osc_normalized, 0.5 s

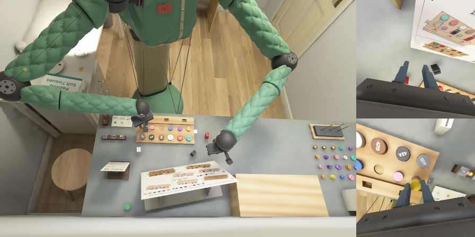R 468 -288 58, 0 0 -100, 10 -99 0, 27. L 779 -3 107, 0 0 -100, -23 -97 0, 36. Base. Camera 917 -396 1143, -34 26 -90, 41 91 10

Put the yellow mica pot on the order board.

[-0.007, -0.006, -0.080, 0.000, 0.000, 0.000, 0.62, 0.000, 0.001, -0.002, 0.000, 0.000, 0.000, 0.35, 0.000, 0.000, 0.000]
